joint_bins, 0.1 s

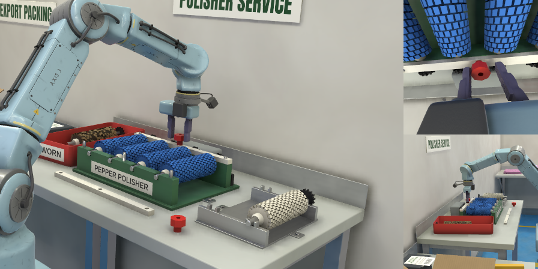R joints -26 37 -34 81 -2 80 140, 625 57 98, 1 0 -100, -12 99 0, 41. Torso joints 428. Camera -361 -811 404, 75 62 -22, 65 -76 7

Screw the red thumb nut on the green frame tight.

128 126 127 126 125 133 127 144 128
